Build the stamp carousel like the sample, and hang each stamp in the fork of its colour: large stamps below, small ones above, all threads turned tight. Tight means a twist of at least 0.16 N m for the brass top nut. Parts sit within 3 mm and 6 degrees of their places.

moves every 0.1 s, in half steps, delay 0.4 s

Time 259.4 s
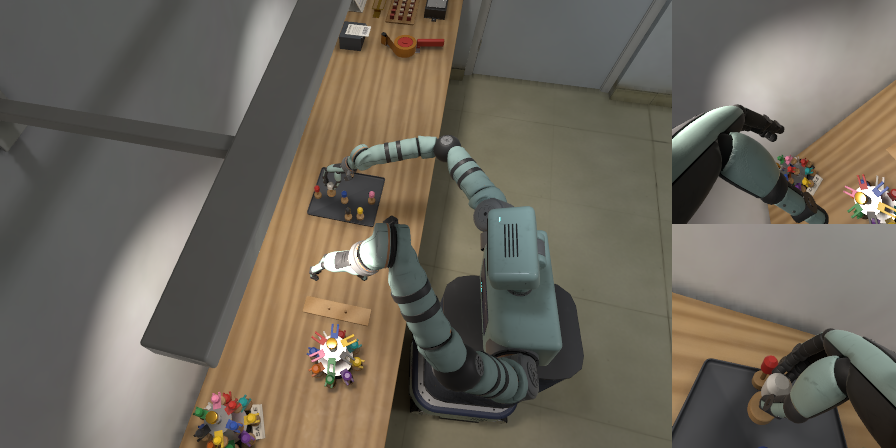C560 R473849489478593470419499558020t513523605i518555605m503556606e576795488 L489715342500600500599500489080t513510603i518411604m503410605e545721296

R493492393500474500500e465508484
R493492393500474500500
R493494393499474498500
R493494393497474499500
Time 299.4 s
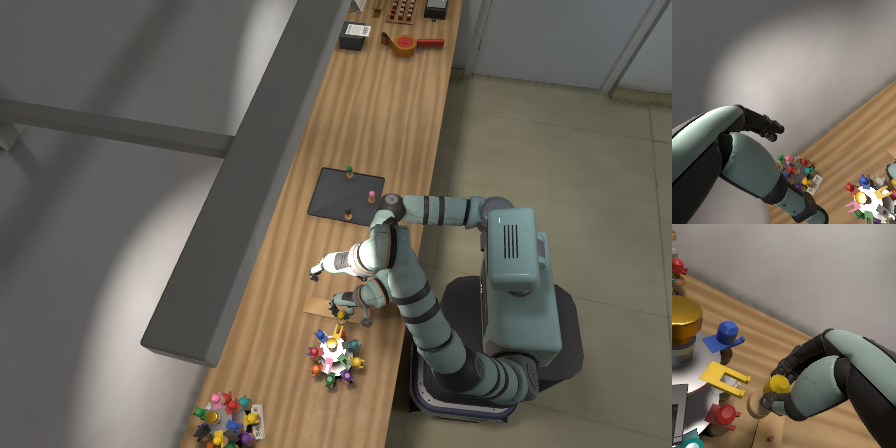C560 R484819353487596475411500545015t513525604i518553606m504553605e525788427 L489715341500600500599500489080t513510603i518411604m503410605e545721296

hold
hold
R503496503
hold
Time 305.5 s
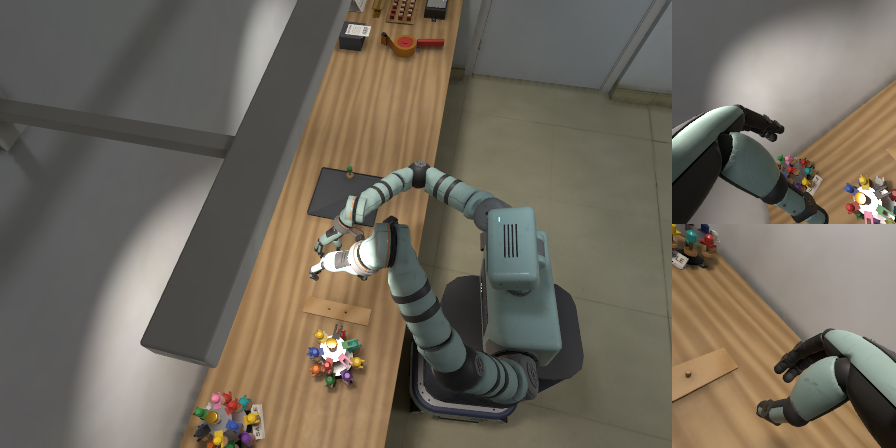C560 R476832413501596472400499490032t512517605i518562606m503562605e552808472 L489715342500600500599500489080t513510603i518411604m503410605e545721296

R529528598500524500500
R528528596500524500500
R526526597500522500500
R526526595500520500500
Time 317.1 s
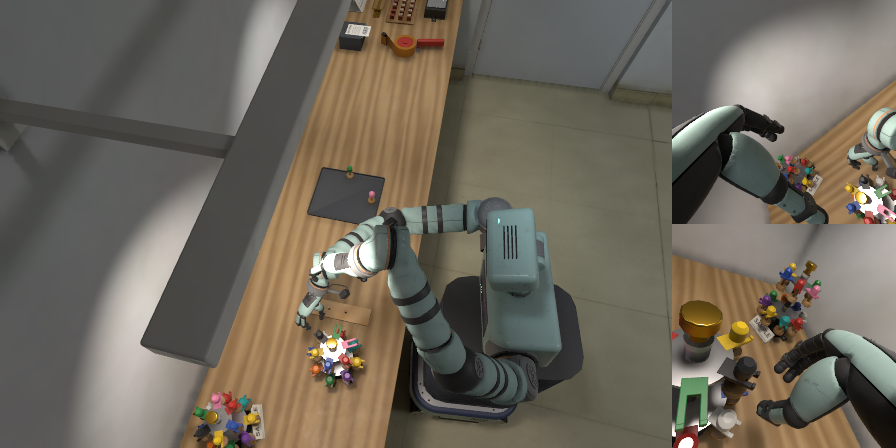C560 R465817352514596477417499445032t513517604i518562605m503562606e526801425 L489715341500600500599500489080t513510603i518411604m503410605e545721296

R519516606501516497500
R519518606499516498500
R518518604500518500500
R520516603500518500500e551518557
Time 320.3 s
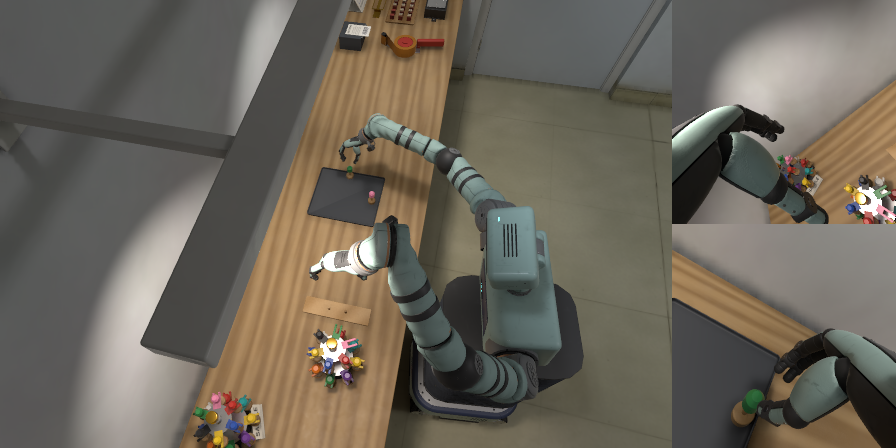C560 R492849522490596473406500535032t513517604i518562605m503562606e580811486 L489715342500600500599500489080t513510603i518411604m503410605e545721296

R502494493
hold
hold
hold
R501520491
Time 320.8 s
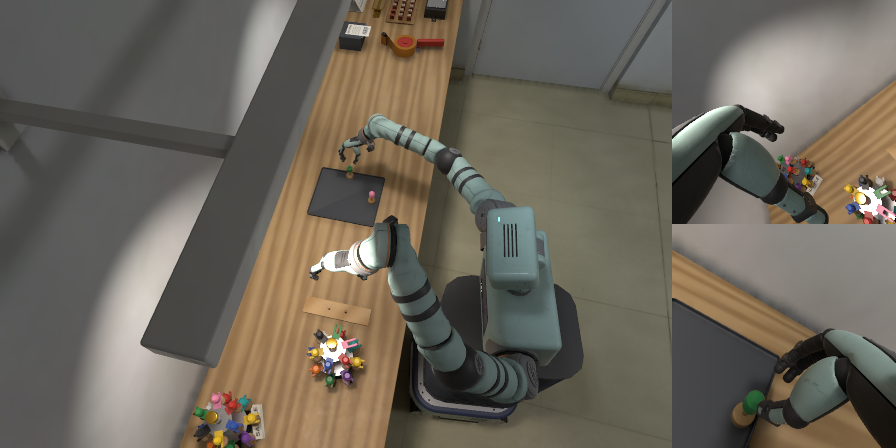C560 R492849521490596473407500536032t513517604i518562605m503562606e580811487 L489715342500600500599500489080t513510603i518411604m503410605e545721296

R502544487498500501500
R502546489
R503536495
R503518497
R503502497
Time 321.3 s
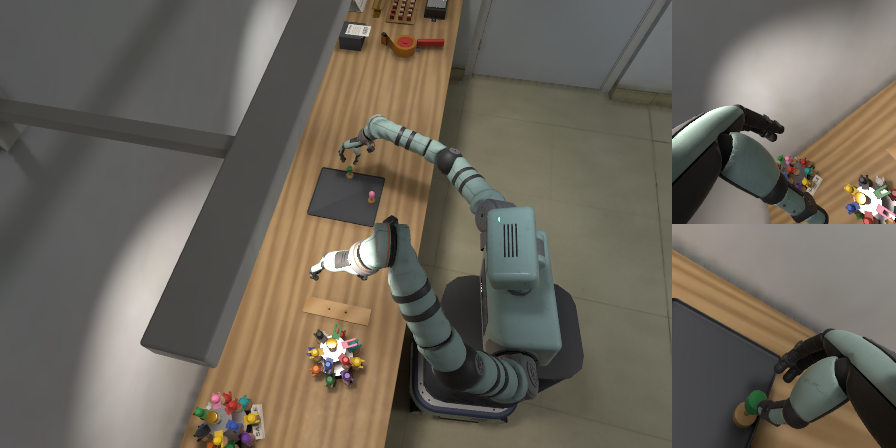C560 R492853520490596473406500535032t513517604i518562605m503562606e580814486 L489715342500600500599500489080t513510603i518411604m503410605e545721296

hold
hold
Rt500503500i500497500m500496500
R501496497500502500500t500505500i500495500m500494500
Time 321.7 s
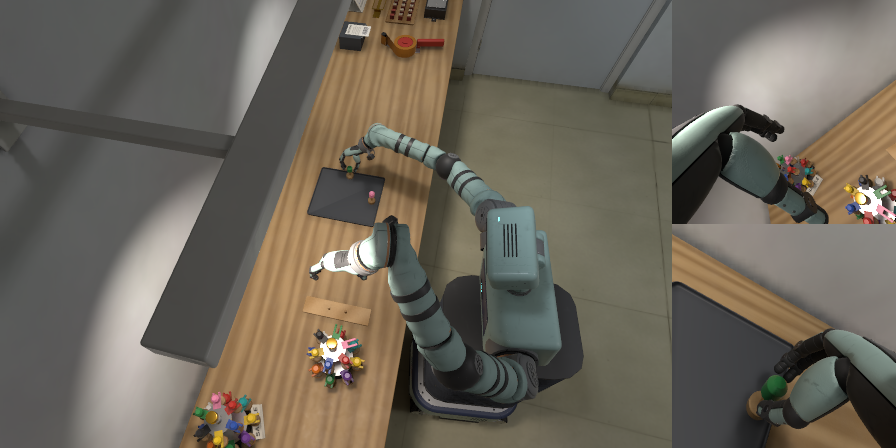C560 R492860519490596472407500536032t513517604i518562605m503562606e580816485 L489715342500600500599500489080t513510603i518411604m503410605e545721296

Ri500495500m500494500
Rt500504500i500495500m500494500
Rt500503500i500495500m500494500
Rt500503500i500495500m500494500
Rt500504500i500495500m500494499
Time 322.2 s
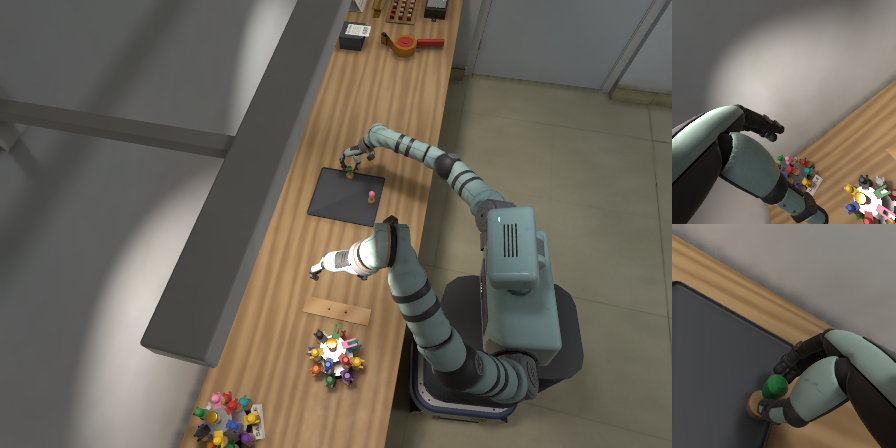C560 R492860519489596472407500536027t513519604i518559605m503559606e580816485 L489715342500600500599500489080t513510603i518411604m503410605e545721296

Rt500499500m500499499
Rt500504499i499498499m501498499
R503492497t500509498i499496498m501497499
R501472491t501513497i499494498m500496499
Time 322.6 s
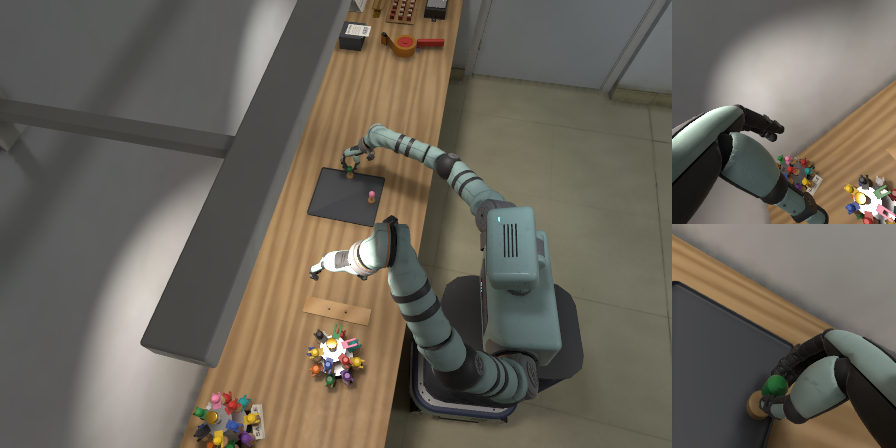C560 R492860519489596472407500536018t513522604i518554606m503552606e580816485 L489715342500600500599500489080t513510603i518411604m503410605e545721296

R501450478t500510498i500495499
R500444449
R497450417t500510497i500494498
R497458398m501496498
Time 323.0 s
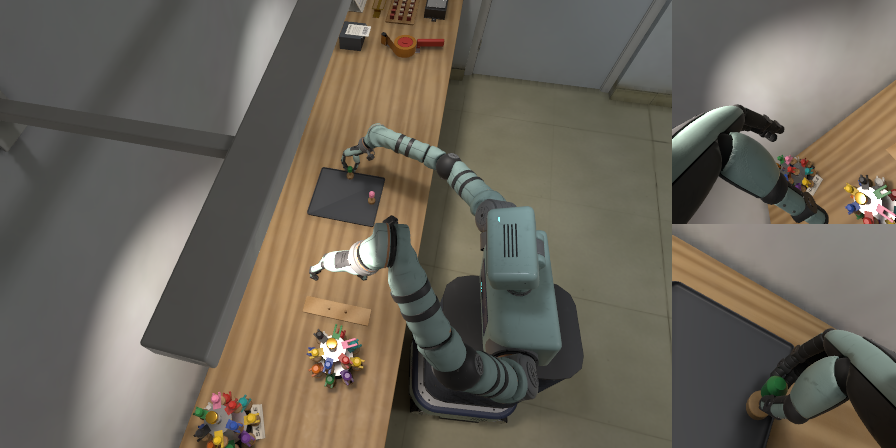C560 R492859519489596472407500536016t513522604i518552605m504551606e580816485 L489715342500600500599500489080t513510603i518411604m503410605e545721296

R498464393
R496468394i499494498e510492503
R496470394e500496500
R496472394498502501500e491496499
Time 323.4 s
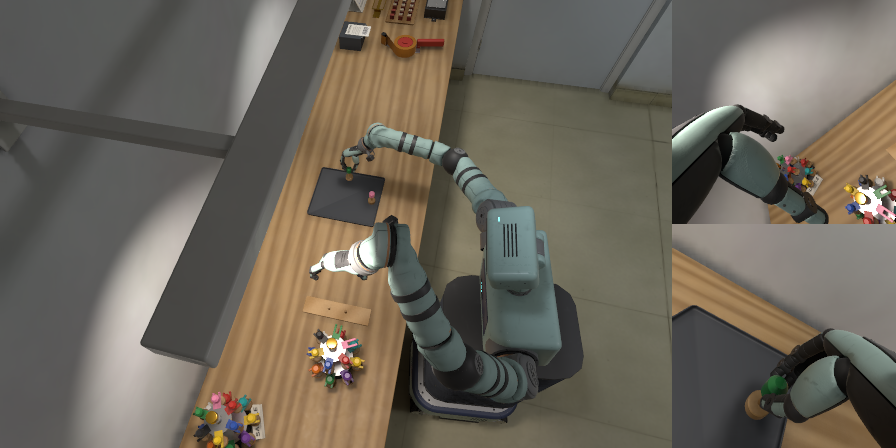C560 R491850509489596473407500537015t513523604i518552606m503551606e587812488 L489715342500600500599500489080t513510603i518411604m503410605e545721296

R496474394
R496472394
R496474394500500500500
R496476394
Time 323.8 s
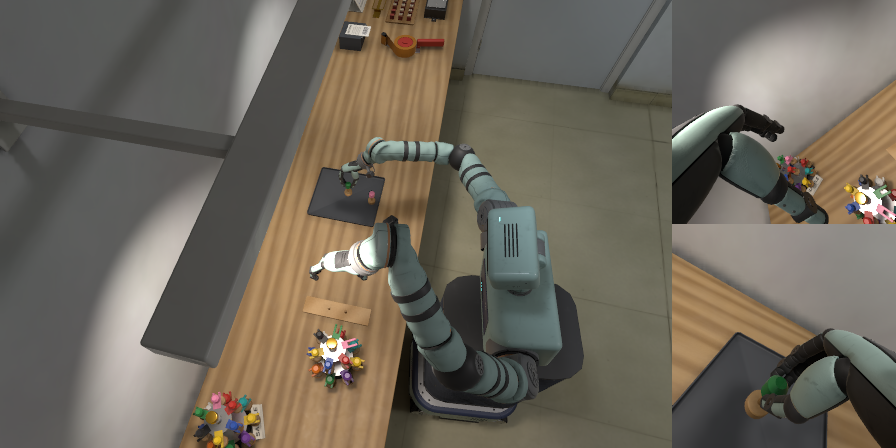C560 R490843486489596473407500537015t513523604i518552605m504551606e590810489 L489715342500600500599500489080t513510603i518411604m503410605e545721296

R495476392
R495476392498502501500
R496476394
R496476394e432514466
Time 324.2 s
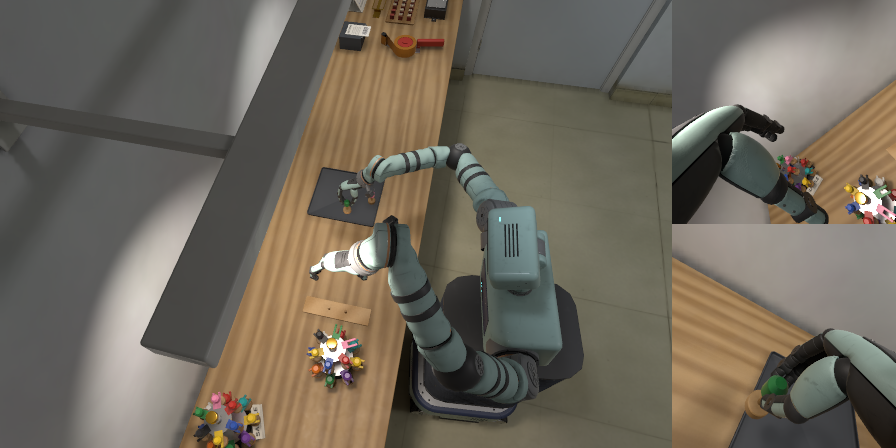C560 R489838463489596473407500538015t513523604i518552605m504551606e586808489 L489715342500600500599500489080t513510603i518411604m503410605e545721296

R496478394e427516459
R496478394
R496478394500502500500
R497478391
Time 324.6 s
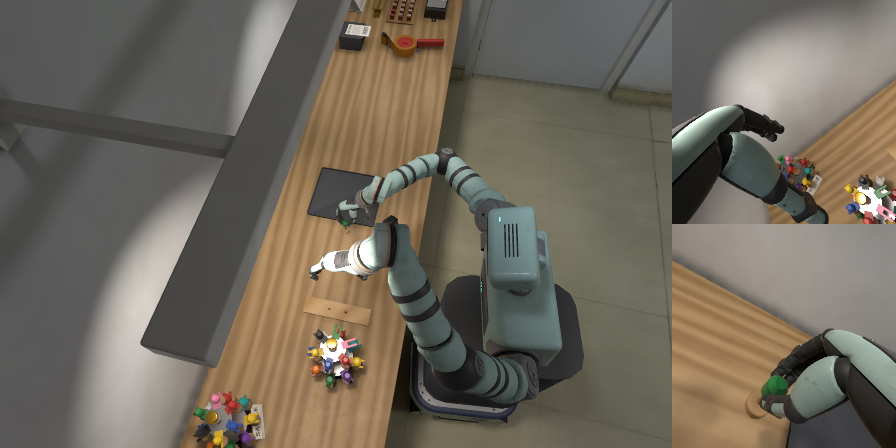C560 R488834439488596473408500539015t513523604i518552605m504551606e574810485 L489715342500600500599500489080t513510603i518411604m503410605e545721296

R498478393
R496478394
R496478394
R498480395498502501500
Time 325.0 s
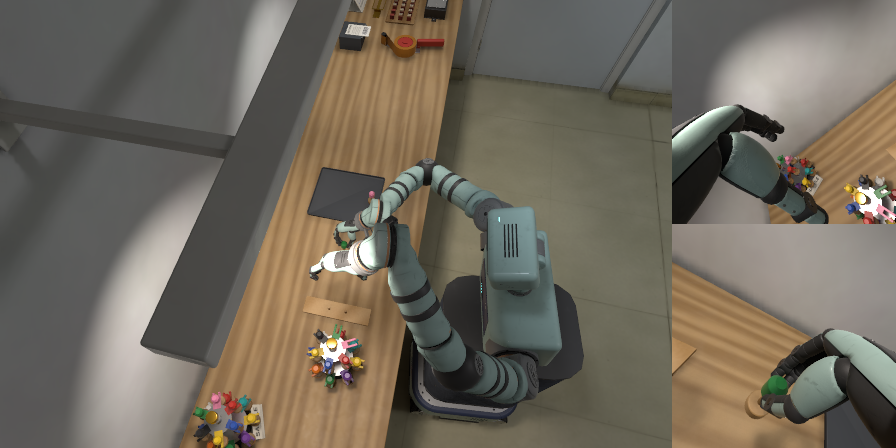C560 R486830416488596473408500540015t513523604i518552605m504551606e557811475 L489715342500600500599500489080t513510603i518411604m503410605e545721296

R498480395e443486414
R496478394e450484409
R496480396e458480407
R497480398e467478408
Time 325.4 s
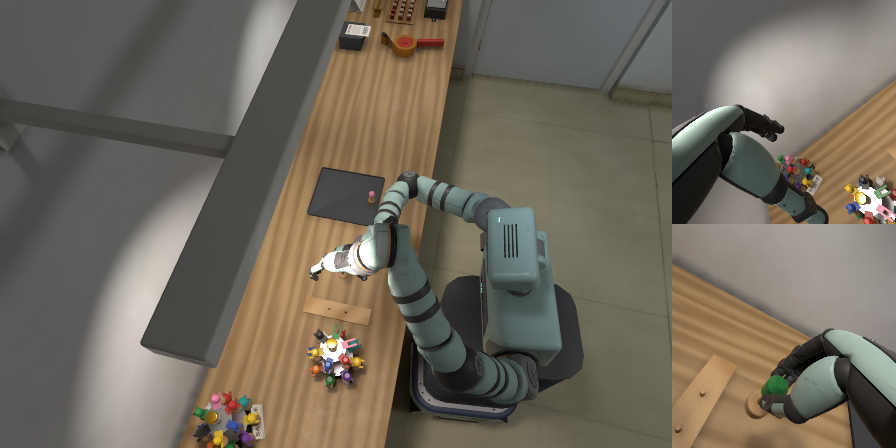C560 R485826393488596474408500540015t513523604i518552605m504551606e541808459 L489715342500600500599500489080t513510603i518411604m503410605e545721296

R499482403e474480410
R501484422498502501500e483484425
R500488445e490490446
R501492472e495496474
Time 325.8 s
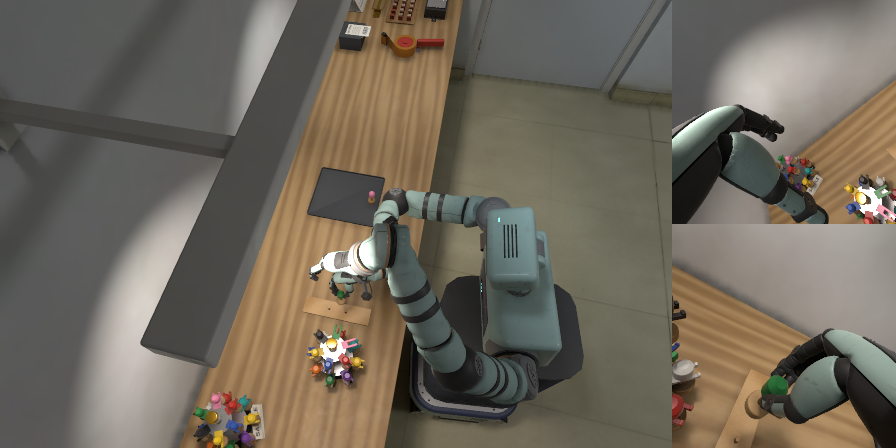C560 R484822367488596473409500541015t513523604i518552605m504551606e528802435 L489715342500600500599500489080t513510603i518411604m503410605e545721296

Re499502492
hold
hold
hold
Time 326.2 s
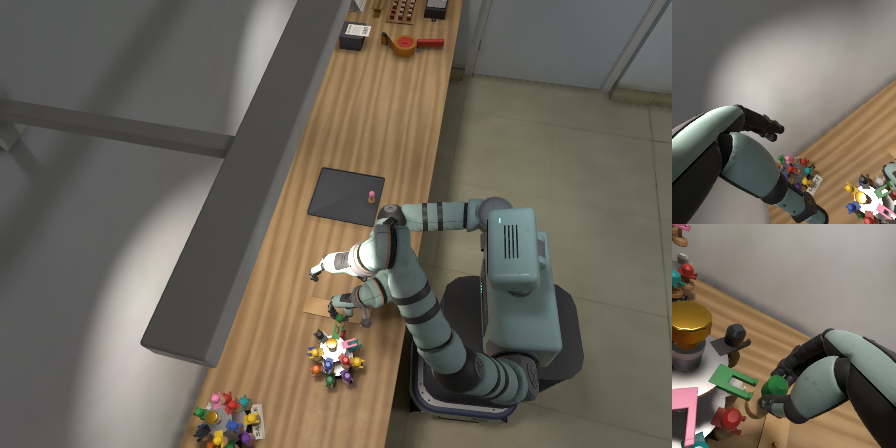C560 R483819352488596473409500542015t513523604i518552605m504551606e526799423 L489715341500600500599500489080t513510603i518411604m503410605e545721296

hold
R503496503
R502498506
hold
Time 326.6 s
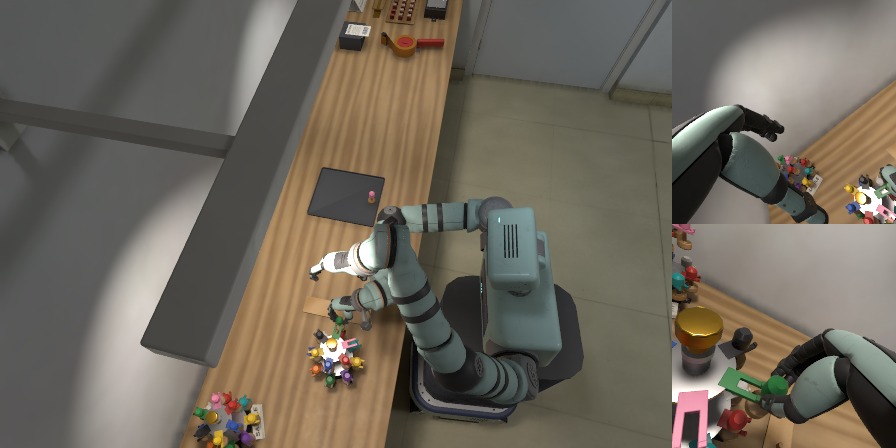C560 R483819351488595473409500542015t513523604i518552605m504551606e526799422 L489715342500600500599500489080t513510603i518411604m503410605e545721296

hold
R503496501502500499500
hold
R503494497504500499500
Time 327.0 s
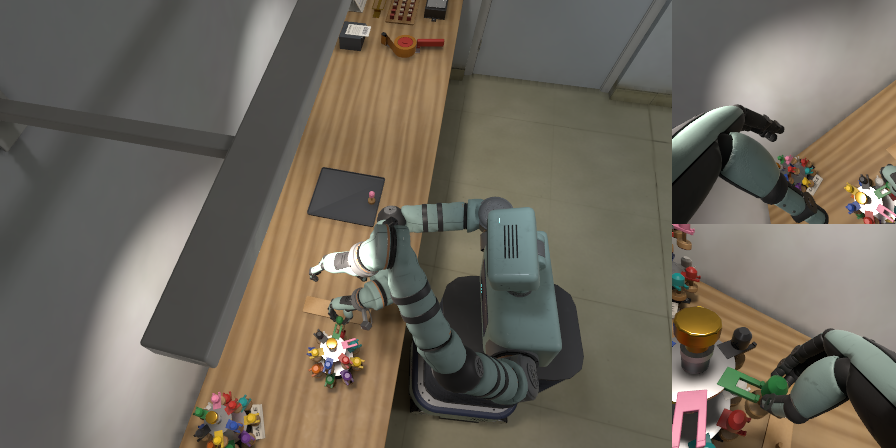C560 R483819351488595473409500542015t513523604i518552605m504551606e526799423 L489715341500600500599500489080t513510603i518411604m503410605e545721296

R503492490508500497500
R501492485508498497500
R498494482
R495496480502498499500
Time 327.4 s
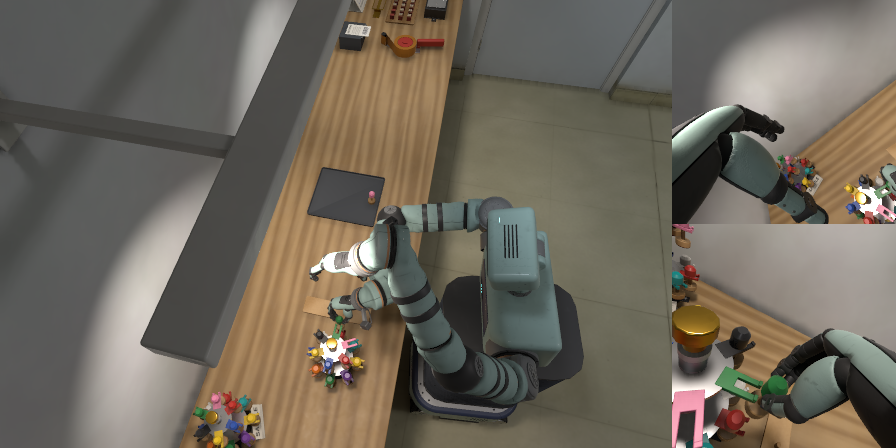C560 R483819351488596474409500542015t513523604i518552605m504551606e526799423 L489715341500600500599500489080t513510603i518411604m503410605e545721296

R496496482500496500500
R493496485498490501500
R492496490500484500500
R490498495501478502500
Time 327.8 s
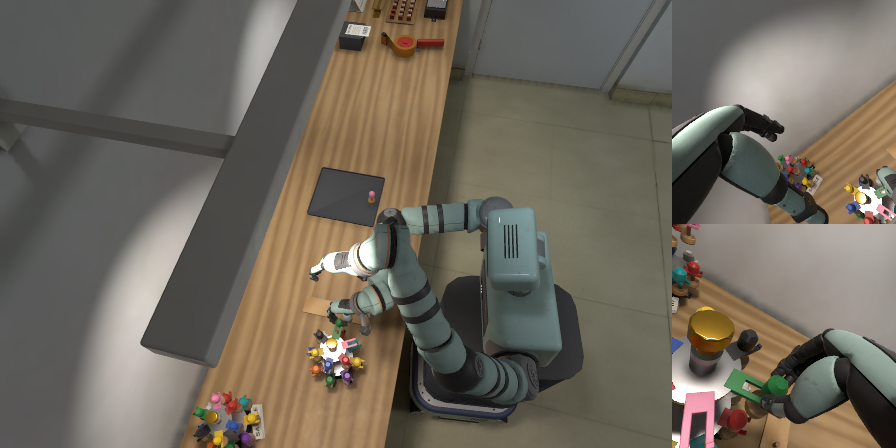C560 R482818348490597478409500541015t513523604i518552605m504551606e525796419 L489715341500600500599500489080t513510603i518411604m503410605e545721296

R487498498499472503500
R487496500498468501500
R488496502500466500500
R485496501500466500500
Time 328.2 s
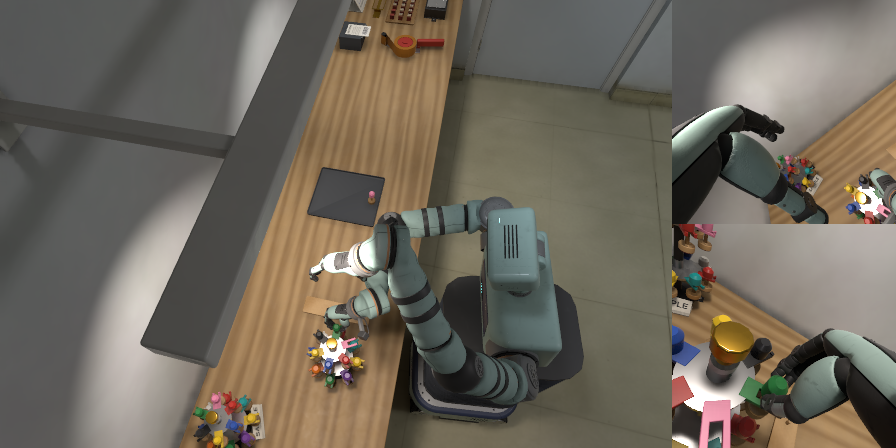C560 R480818345492597478406500534015t513523604i518552605m504551606e525797416 L489715341500600500599500489080t513510603i518411604m503410605e545721296

R485496501500468500500
R487496498500468500500
R486498496498466501500
R488498496498466501500t501511497i500494498m500497499
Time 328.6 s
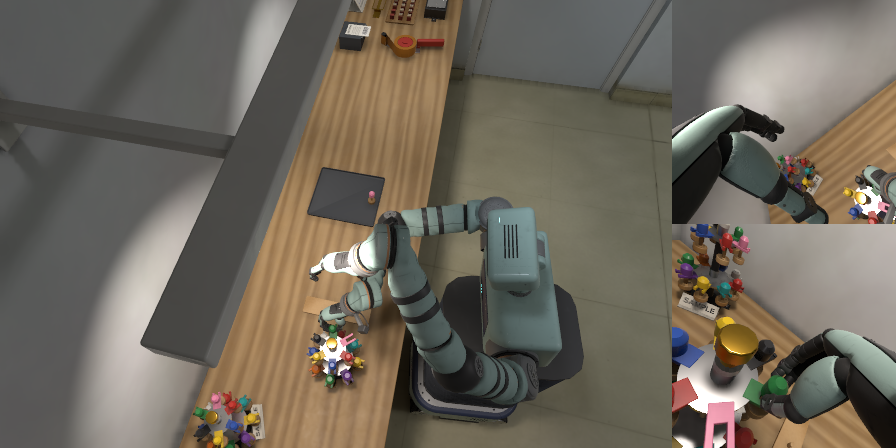C560 R477818344497597476401500511015t513523604i518552605m504551606e526800419 L489715341500600500599500489080t513510603i518411604m503410605e545721296

R488496496500466500500
R489496493500466500500
R489496491500466500500t501509498i500495499
R489500491500468500500t501507499i500496499
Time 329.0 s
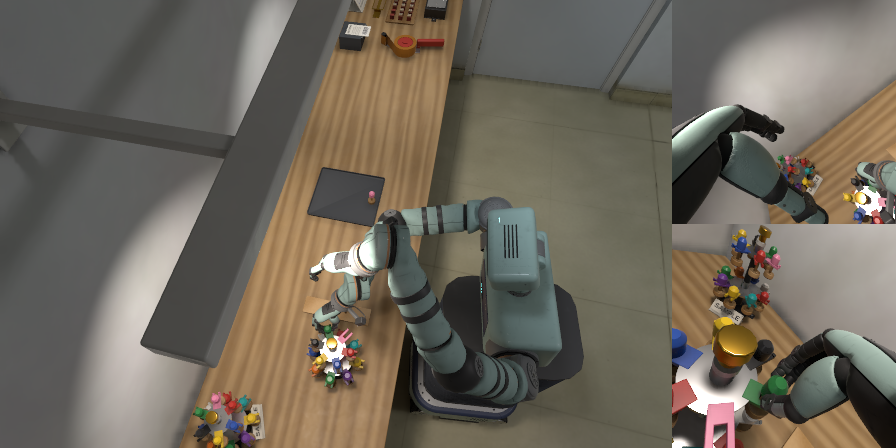C560 R474818344503597476401500486015t513523604i518552605m504551606e526802421 L489715341500600500599500489080t513510603i518411604m503410605e545721296

R490504491498468501500
R494506494498472501500t501507498
R496504495500480500500
R499502496501488502500
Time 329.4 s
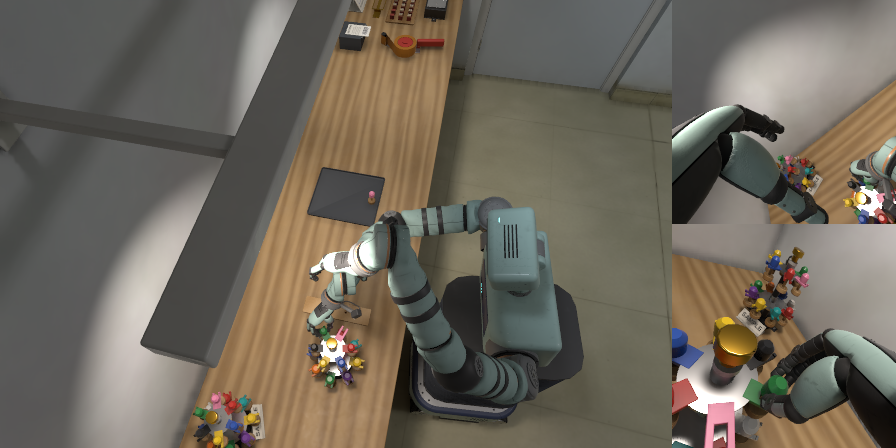C560 R470818342511597478409501458015t513524604i518552606m503551606e526802418 L489715342500600500599500489080t513510603i518411604m503410605e545721296

hold
hold
R503496501500500500500
hold
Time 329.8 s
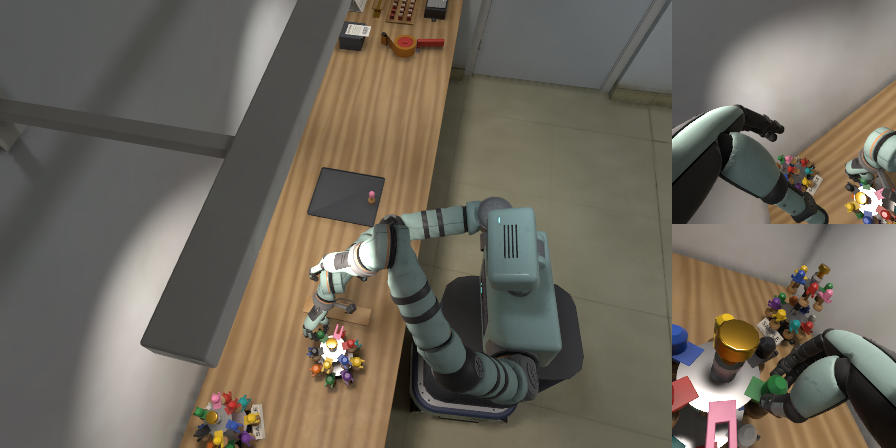C560 R469820340515597480418501443016t514523604i518552606m503551606e526802416 L489715342500600500599500489080t513510603i518411604m503410605e545721296

hold
hold
Rt500504499i500498499m500499499
R503496501500502500500t500501500i500499500m500499500
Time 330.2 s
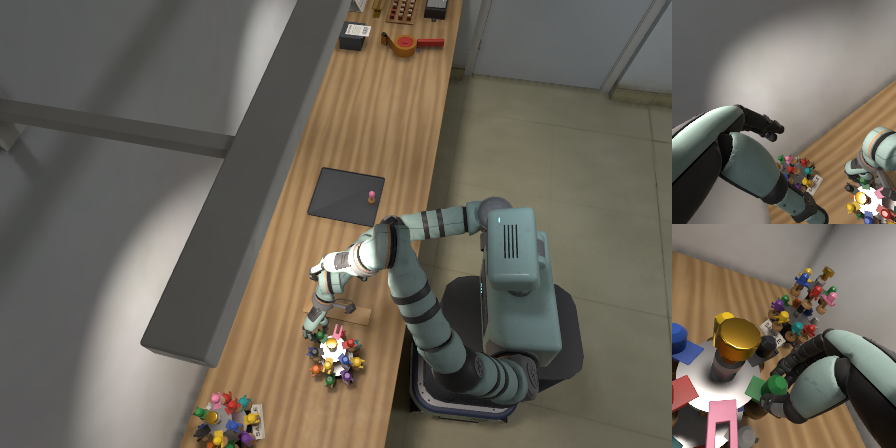C560 R468820340514597481419500441016t514523604i518552606m503551606e526802416 L489715341500600500599500489080t513510603i518411604m503410605e545721296

Rt500499500i500501500m500501500
Rt500498500i500502500m500502500
Rt500498500i500503500m500503500
Rt500497500i500503500m500503500
Rt500494500i500507500m500509500
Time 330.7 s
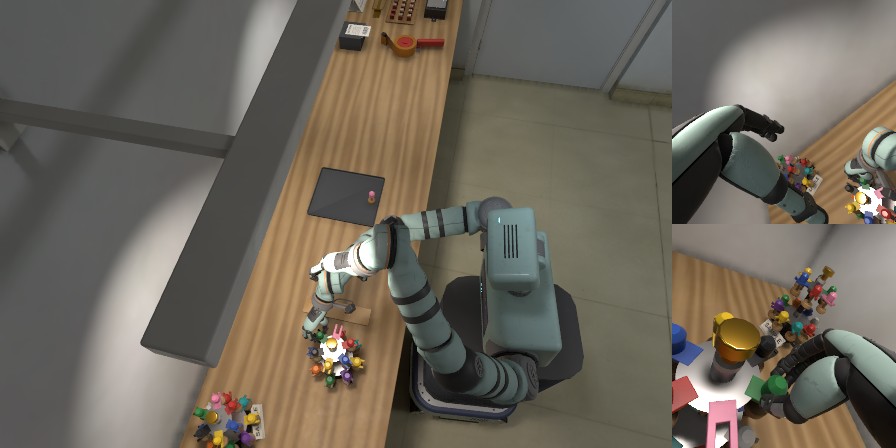C560 R468820340514597480419500442017t514522604i518553606m503552606e526802416 L489715341500600500599500489080t513510603i518411604m503410605e545721296

R501496504t499496500
R492486513500498500500t499498500i499504500
R482476529
R486480560
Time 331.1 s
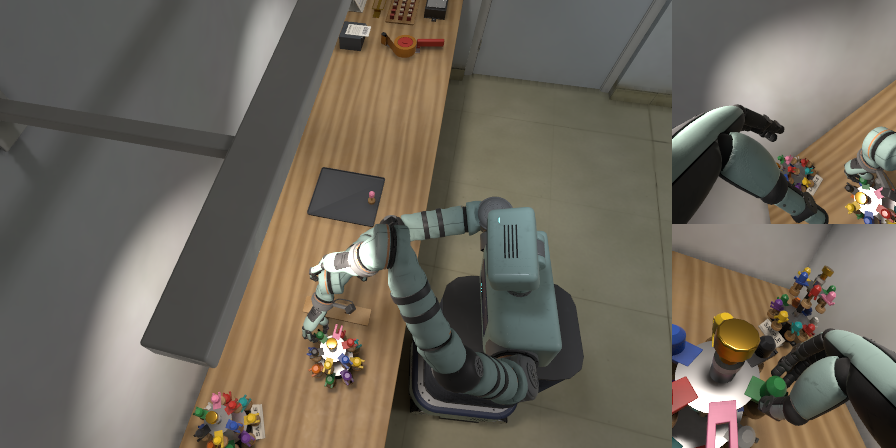C560 R468820340514597480419500442023t514520604i519556606m503555606e526802416 L489715341500600500599500489080t513510603i518411604m503410605e545721296

R500488587
R514500603499502498500
R525510605499502498500
R531514604
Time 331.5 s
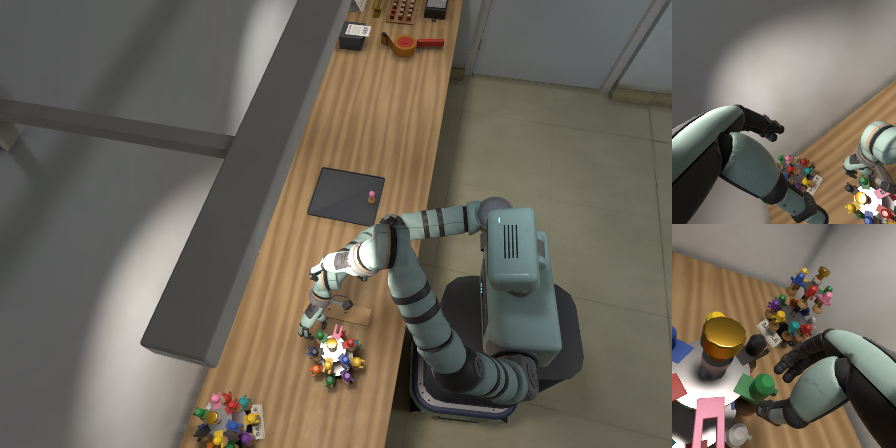C560 R465817345515597481419500441032t513517604i518561606m503562606e526800419 L489715341500600500599500489080t513510603i518411604m503410605e545721296

R532516601499500498500
R533520598499502498500
R535520598e546532573
R536520600e551530569
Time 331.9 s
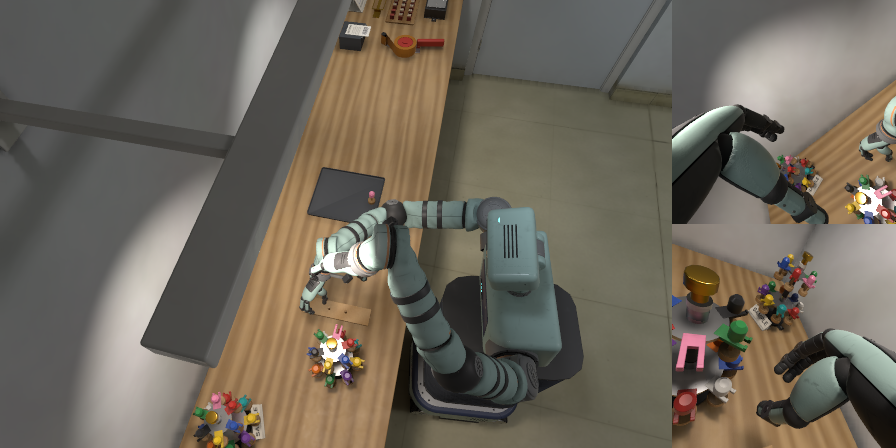C560 R468818364515597480419500442032t513517604i518561606m503562606e529805434 L489715342500600500599500489080t513510603i518411604m503410605e545721295

R536522600499502498500e554524566
R537522597
R537522597499500498500
R537522597499500498500
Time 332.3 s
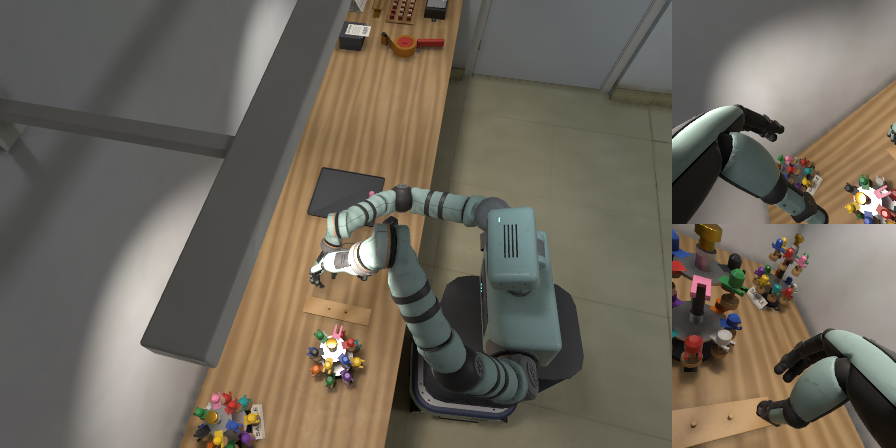C560 R474823386514597479418500443032t513517604i518561606m503562606e538811452 L489715342500600500599500489080t513510603i518411604m503410605e545721296

R537522597499502498500
R538522595499502498500e563512542
R539524597499502498500e561512536
R539524597e560508533
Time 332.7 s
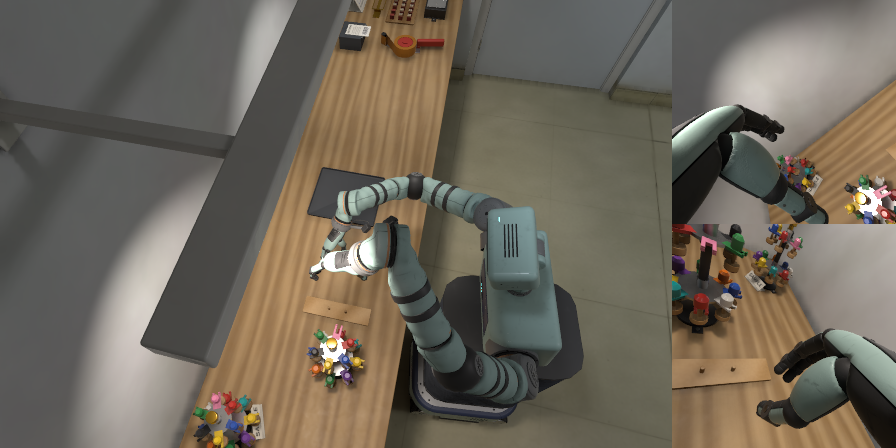C560 R483829411514596478417500444032t513517604i518561606m503562606e555816470 L489715342500600500599500489080t513510603i518411604m503410605e545721296

R538522595499502498500
R537522595
R538524595
R538524593501502497500
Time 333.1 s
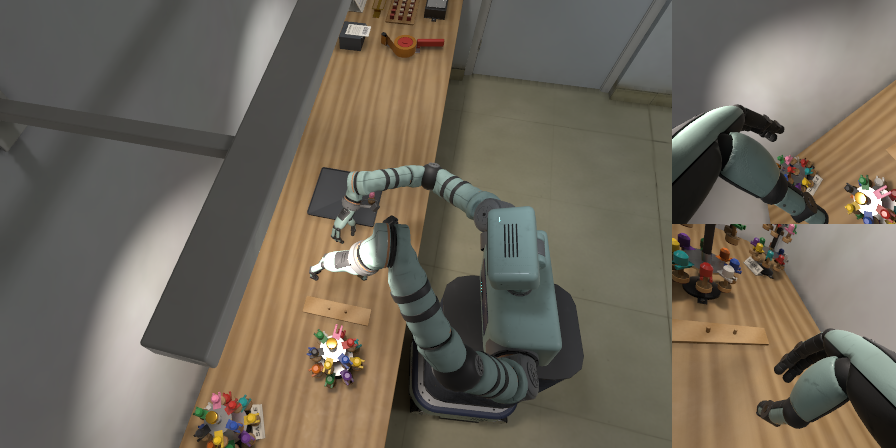C560 R490834430515596477416499445032t513517604i518561606m503562606e566818477 L489715342500600500599500489080t513510603i518411604m503410605e545721296

R538522593e539502510
R538522595
R538524593499502498500
R537522589
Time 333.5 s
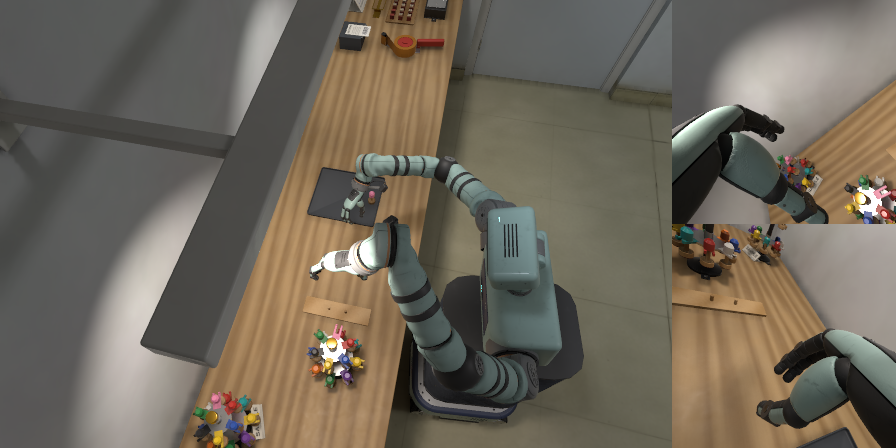C560 R499840454515596476416500446032t513517604i518561606m503562606e582818485 L489715342500600500599500489080t513510603i518411604m503410605e545721296

R535520585
R529516568
R521512550
R513506525
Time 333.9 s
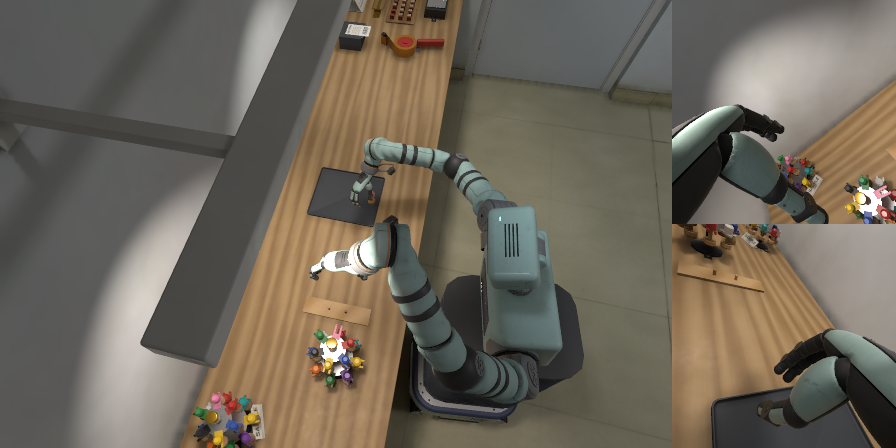C560 R506845473515596475415500447032t513517604i518561606m503562606e588818486 L489715342500600500599500489080t513510603i518411604m503410605e545721295

hold
hold
hold
hold
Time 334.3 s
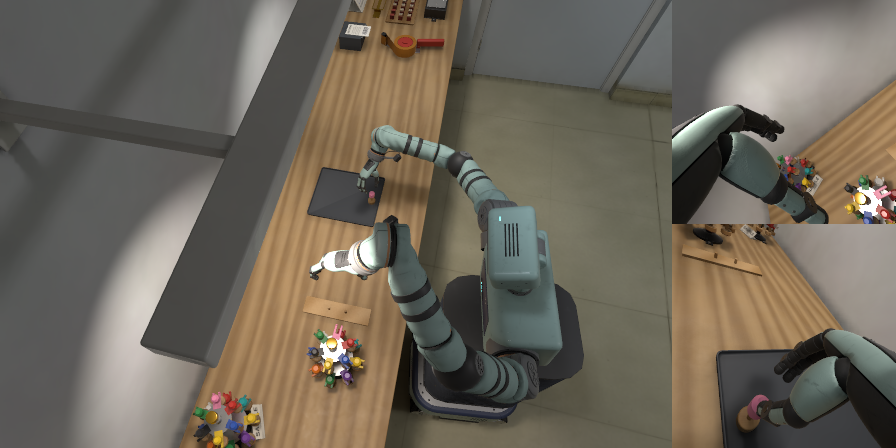C560 R512850489516595475415500447032t513517604i518561606m503562606e590817487 L489715342500600500599500489080t513510603i518411604m503410605e545721295

hold
hold
R501494496
hold
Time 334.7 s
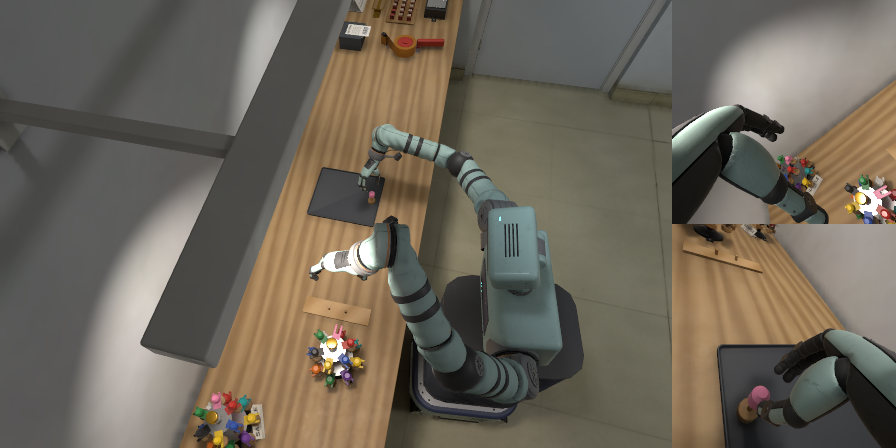C560 R512850490516596475415501448032t513517604i518561606m503562606e591817487 L489715342500600500599500489080t513510603i518411604m503410605e545721295

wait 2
R504518492
R506540487499500503500
R505544490
R503534495
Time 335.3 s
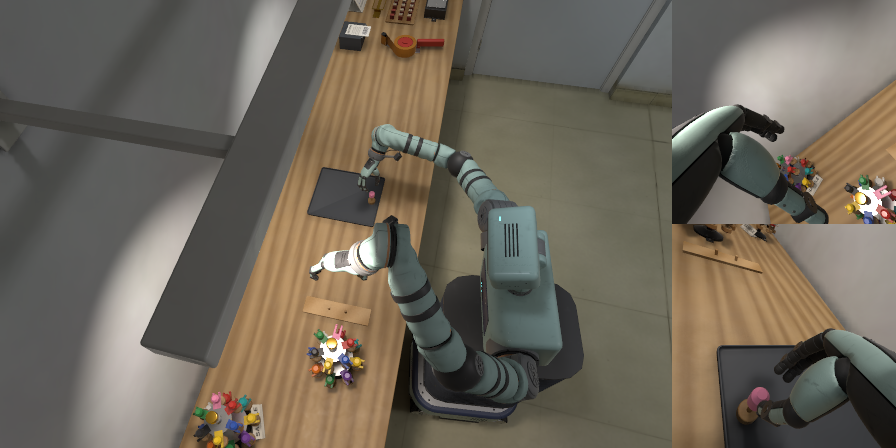C560 R512850489516596475415501447032t513517604i518561606m503562606e590817487 L489715342500600500599500489080t513510603i518411604m503410605e545721295

R501518497
R501504497
hold
hold
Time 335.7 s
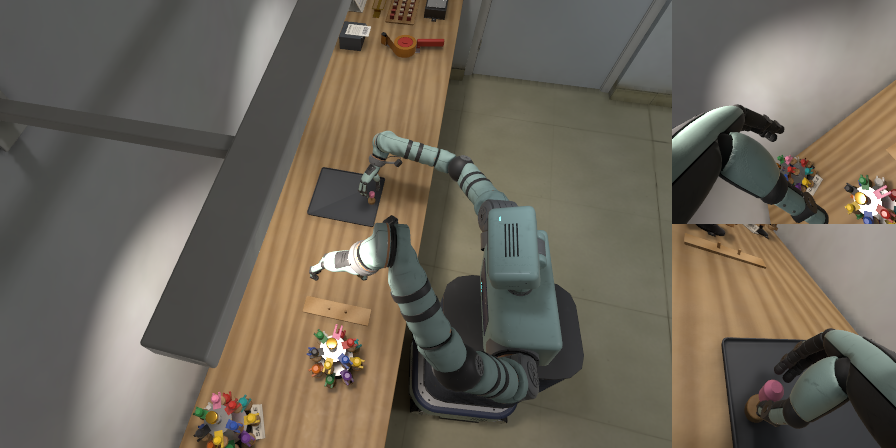C560 R513859488515596474415499448032t513517604i518561606m503562606e591822485 L489715342500600500599500489080t513510603i518411604m503410605e545721295

R503496497502502499500t500503500i500496499m500496499
Rt500505500i500494499m500494499
Rt500505500i500495500m500494500
Rt500504500i500497500m500495500
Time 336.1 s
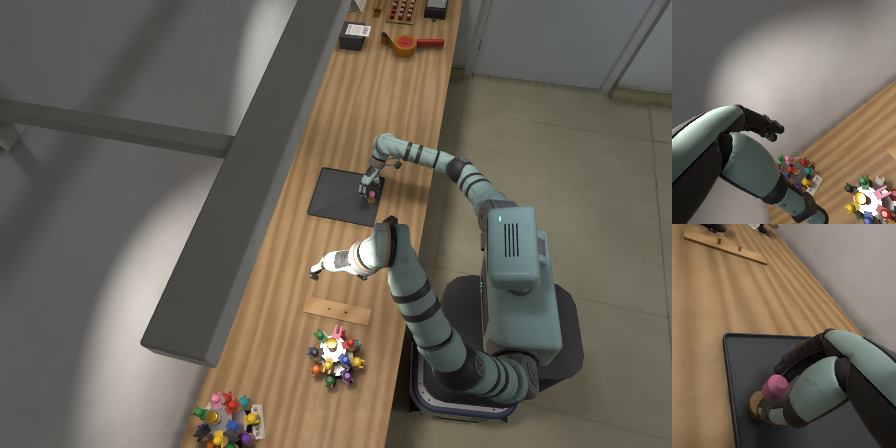C560 R513860488515596475415499447032t513517604i518561606m503562606e591822485 L489715342500600500599500489080t513510603i518411604m503410605e545721295

Rt500504500i500496500m500495500
Rt500504500i500496500m500495500
Rt500504500i500496500m500495500
Rt500501500i501500500m500499500
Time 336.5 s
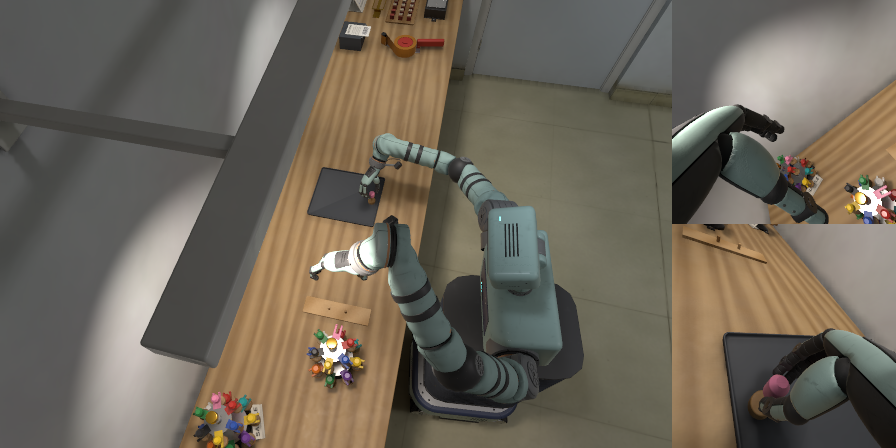C560 R513860488515596475414500448022t513521604i518556605m503556605e592822485 L489715342500600500599500489080t513510603i518411604m503410605e545721295

Rt500506498i500498499m500499499
R501492497t501510497i500496498m500498498
R500472494t501511497i499494498m500496498
R499450484500502500500i499493498
R493444454500508500500m501495498e508492506
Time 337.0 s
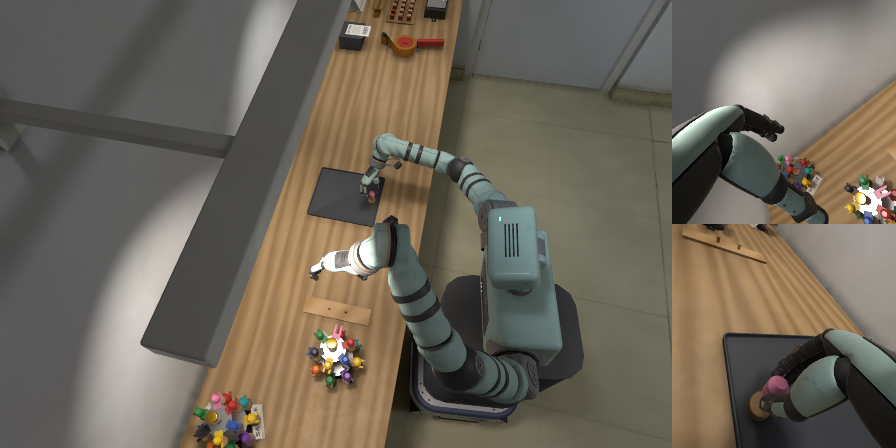C560 R513860488515596475414500448017t513523605i518553605m503552606e592822485 L489715342500600500599500489080t513510603i518411604m503410605e545721295

R486448422498514501500t500508498i500495499
R481454407498518501500t500510497i500494498
R482460403500520500500
R481464401500520500500
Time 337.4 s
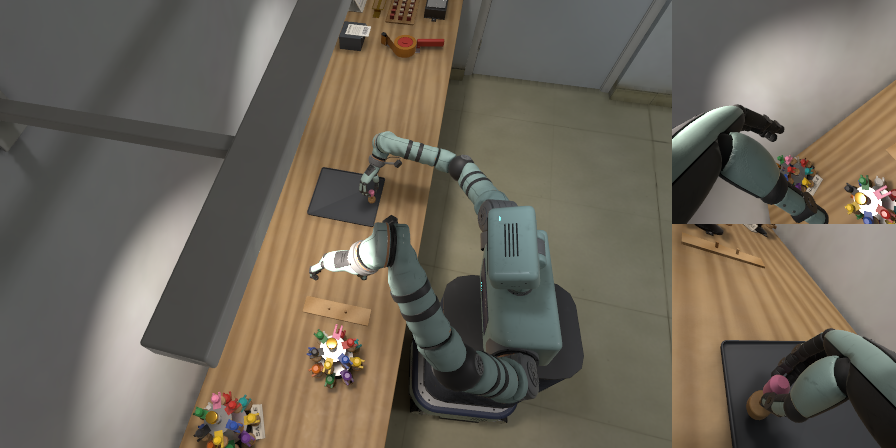C560 R512855486515596475414500449015t513525604i518553605m503553605e592820486 L489715342500600500599500489080t513510603i518411604m503410605e545721295

R481468401498520501500
R479470400499520503500e475502496
R480470399499522503500e464502493
R480472399498522501500e455498492
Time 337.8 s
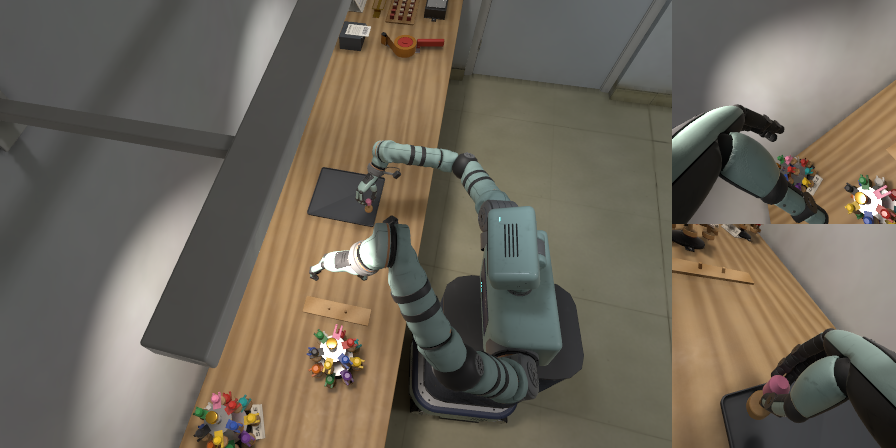C560 R508845468512596474408500460015t513525604i518552605m504553605e595819487 L489715342500600500599500489080t513510603i518411604m503410605e545721296

R480472399498522501500e443496488
R480472399498524501500e432498481
R480474399500524500500e423500473
R479474400501524502500e416500465
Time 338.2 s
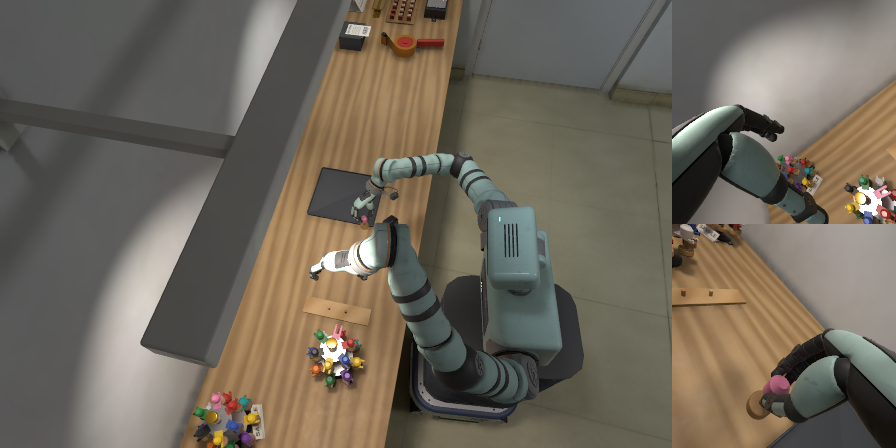C560 R504839446507596472403500475015t513525604i518552605m504553605e590818487 L489715342500600500599500489080t513510603i518411604m503410605e545721296

R480474399499524503500e411498456
R480474399498524501500e406494447
R480474397498524501500e404490435
R480474399500522500500e407486426
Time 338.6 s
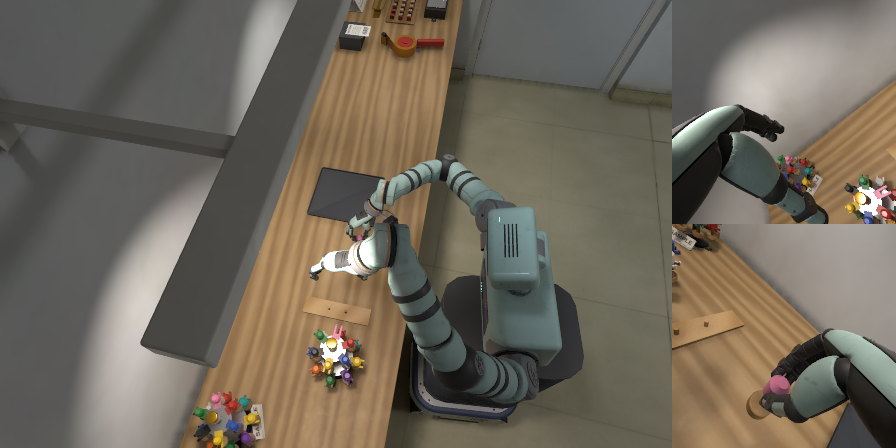C560 R499834424502596471400500493015t513525604i518552605m504553605e576817483 L489715342500600500599500489080t513510603i518411604m503410605e545721296

R482476398500522500500
R482476398498522501500
R482476398498522501500
R480476399500520500500
